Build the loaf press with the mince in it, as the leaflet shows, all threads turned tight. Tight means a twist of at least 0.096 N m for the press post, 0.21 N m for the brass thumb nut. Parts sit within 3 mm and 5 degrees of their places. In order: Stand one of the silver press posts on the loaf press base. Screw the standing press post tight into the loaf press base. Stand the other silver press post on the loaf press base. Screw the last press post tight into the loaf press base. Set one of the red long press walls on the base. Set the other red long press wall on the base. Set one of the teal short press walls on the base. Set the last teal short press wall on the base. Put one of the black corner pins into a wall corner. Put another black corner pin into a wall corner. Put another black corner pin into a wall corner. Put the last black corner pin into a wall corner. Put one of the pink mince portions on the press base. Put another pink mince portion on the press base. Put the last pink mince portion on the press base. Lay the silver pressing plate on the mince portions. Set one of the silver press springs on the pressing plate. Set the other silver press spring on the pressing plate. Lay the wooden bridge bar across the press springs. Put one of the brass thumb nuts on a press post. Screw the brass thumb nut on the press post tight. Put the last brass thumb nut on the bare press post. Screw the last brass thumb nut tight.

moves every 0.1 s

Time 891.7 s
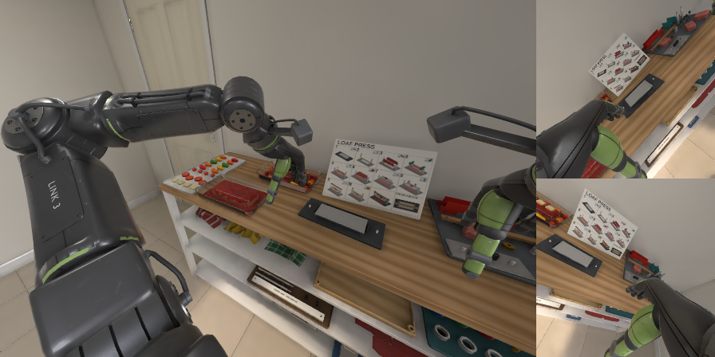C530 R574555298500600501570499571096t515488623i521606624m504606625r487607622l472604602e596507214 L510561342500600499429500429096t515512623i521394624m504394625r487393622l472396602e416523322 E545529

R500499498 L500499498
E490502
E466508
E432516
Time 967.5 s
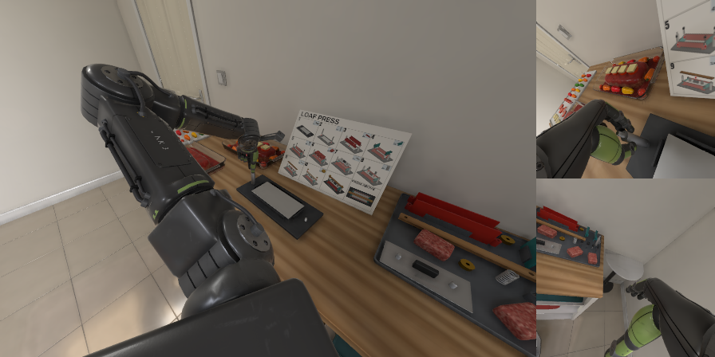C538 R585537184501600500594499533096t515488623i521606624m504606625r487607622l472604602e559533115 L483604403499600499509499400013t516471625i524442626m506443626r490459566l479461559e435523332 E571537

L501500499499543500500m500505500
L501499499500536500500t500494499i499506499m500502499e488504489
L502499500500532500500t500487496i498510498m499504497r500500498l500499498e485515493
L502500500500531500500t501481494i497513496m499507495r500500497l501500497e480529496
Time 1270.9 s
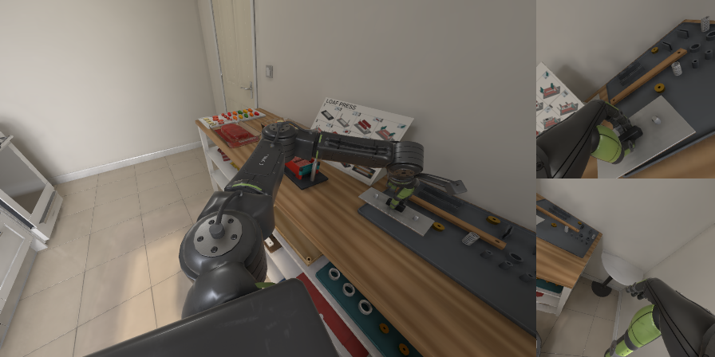C538 R584536184500600500594500533096t515488623i521606624m504606625r487607622l472604602e558533115 L597602353500600500420500440009t515466624i524442625m506442625r490457556l478458551e505556360 E571537

L451473524
L449478525499499500500
L448482525
L448485525500499501500
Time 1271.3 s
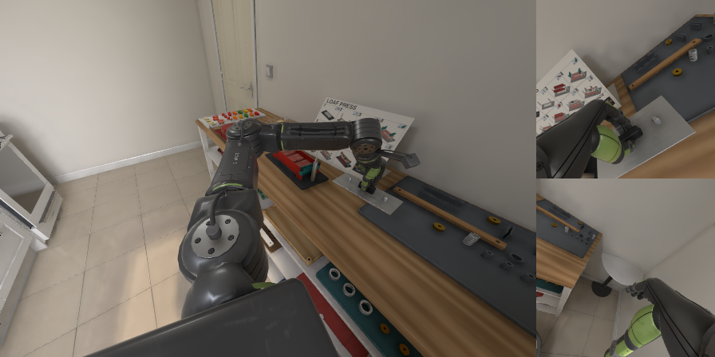C538 R585536184500600500594499533096t515488623i521606624m504606625r487607622l472604602e558533115 L578594363500600500421500439009t515466624i524442625m506442625r490457556l478458551e483556363 E571537

L448486525500498501500
L447487526
L447489526500499500500
L447490525500499500500
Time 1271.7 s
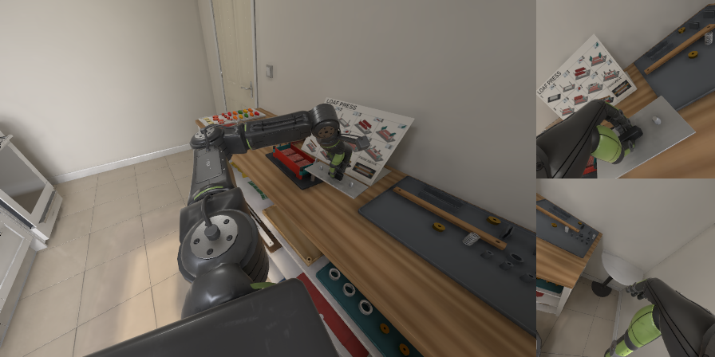C538 R585536184500600500594499533096t515488623i521606624m504606625r487607622l472604602e559533115 L552589375500600500422500438009t515466624i524442625m506442625r490457556l478458551e461559359 E571537

L447491525
L446491526500499501500e461512481
L447492526500498501500e466514481
L447493525
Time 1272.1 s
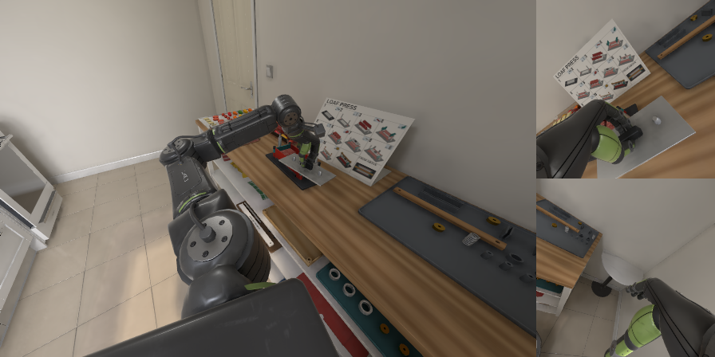C538 R585536184501600500594499533096t515488623i521606624m504606625r487607622l472604602e559533115 L532587385500600500423500436009t515466624i524442625m506442625r490457556l478458551e444564351 E571537

L447493526500499501500
L447493526500498501500
L447493526
L447494525e485509486
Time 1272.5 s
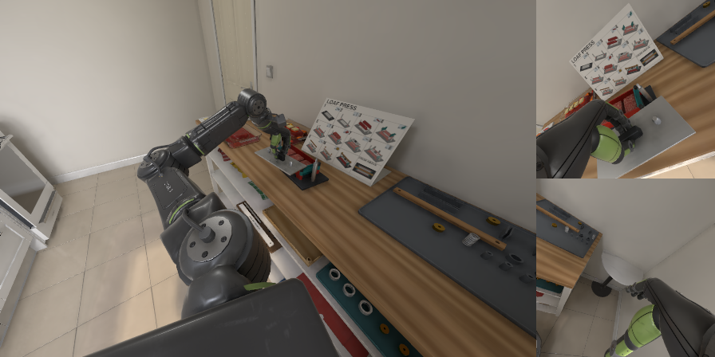C538 R585536184501600500594499533096t515488623i521606624m504606625r487607622l472604602e559533115 L506585398500600500424500435009t515466624i524442625m506442625r490457556l478458551e434567343 E571537

L448495525500499500500e489508489
L448495525500498500500e491504491
L447494525e494501494
L447494525500499501500e498500498
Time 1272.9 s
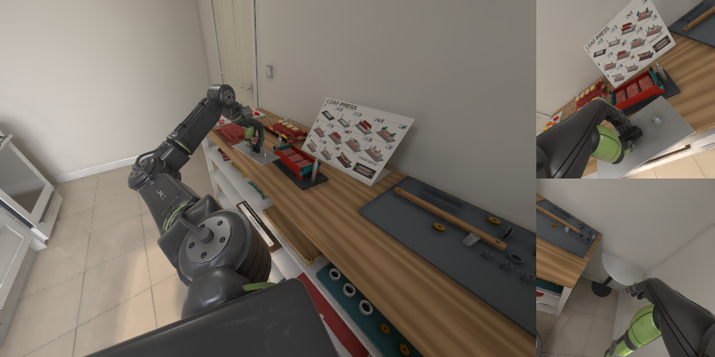C538 R585536184501600500594499533096t515488623i521606624m504606625r487607622l472604602e559533115 L486583408501600499425500434009t515466624i524442625m506442625r490457556l478458551e430570339 E571537

L448495525500499501500
L449496525500499501500
L450496525501499501500
L452496524501498501500
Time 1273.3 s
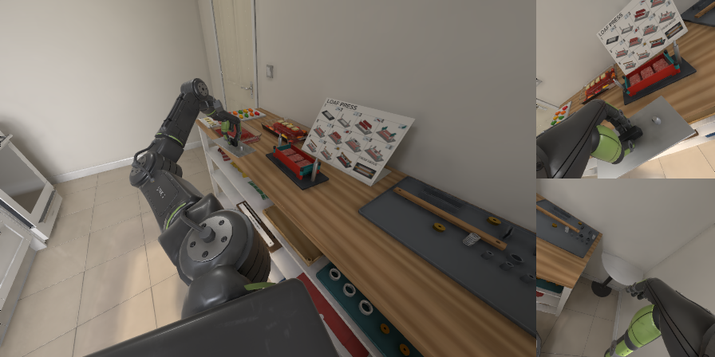C538 R585536184501600500594499533096t515488623i521606624m504606625r487607622l472604602e559533114 L463582419501600500426501433009t515466624i524442625m506442625r490457556l478458551e431567340 E571537

L461496519
L472497513
L486497507500500502500
hold
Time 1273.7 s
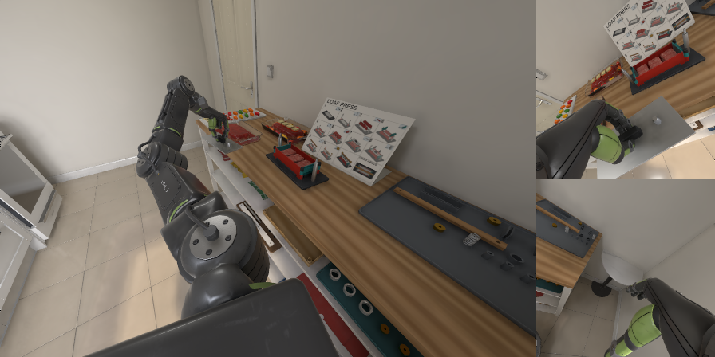C538 R585536184501600500594499533096t515488623i521606624m504606625r487607622l472604602e559533114 L450582425501600500427500432009t515466624i524442625m506442625r490457556l478458551e434563343 E571537

hold
hold
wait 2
L502498499
L503498498
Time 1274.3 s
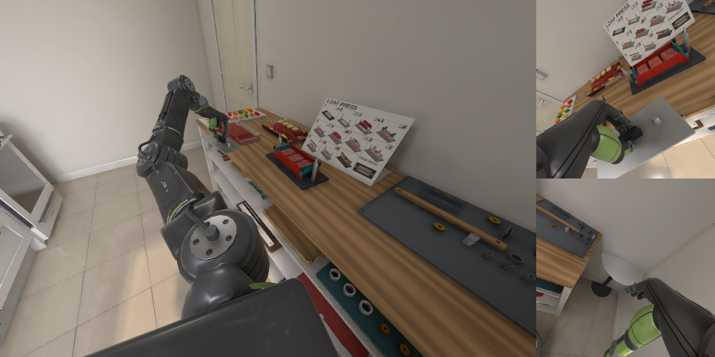C538 R585536184501600500594499533096t515488623i521606624m504606625r487607622l472604602e559533114 L450582425500600500427500432009t515466624i524442625m506442625r490457556l478458551e434563343 E571537

hold
hold
L502498499
hold
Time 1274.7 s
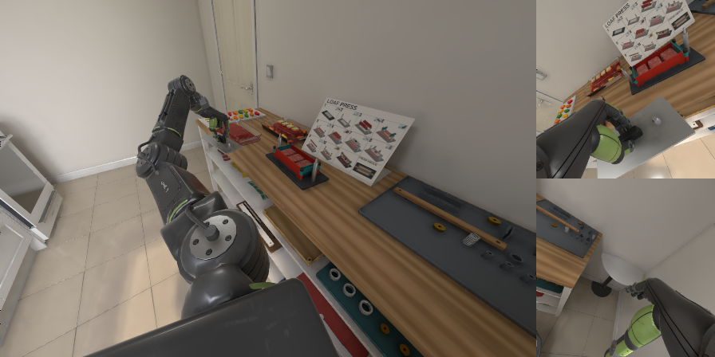C538 R585536184501600500594499533096t515488623i521606624m504606625r487607622l472604602e559533114 L450582425500600500427500432009t515466624i524442625m506442625r490457556l478458551e434563343 E571537

B503500497
B512500485
B527500467
B541499451
